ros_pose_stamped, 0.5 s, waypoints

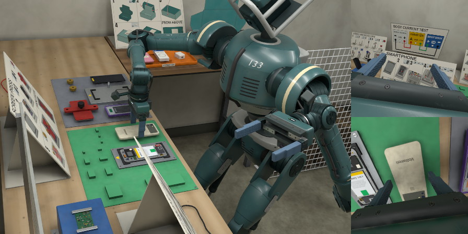R 370 -222 31, 0 0 -100, -22 -97 0, 87. L 432 383 356, 99 -3 -11, -4 -99 -13, 110. Base. Camera 1058 868 862, -53 -67 -51, -82 57 10
right_pose: {position: {x: 0.3699, y: -0.2220, z: 0.0306}, orientation: {x: -0.994, y: 0.113, z: -0.001, w: 0.001}}
right_gripper: {position: 0.0871}
left_pose: {position: {x: 0.4324, y: 0.3835, z: 0.3558}, orientation: {x: -0.741, y: 0.060, z: -0.668, w: 0.036}}
left_gripper: {position: 0.1100}
base: {forward: 0.0000, left: 0.0000, turn_left: 0.000}

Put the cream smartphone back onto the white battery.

right_pose: {position: {x: 0.3697, y: -0.2219, z: 0.0238}, orientation: {x: -0.994, y: 0.113, z: -0.001, w: 0.001}}
right_gripper: {position: 0.0662}
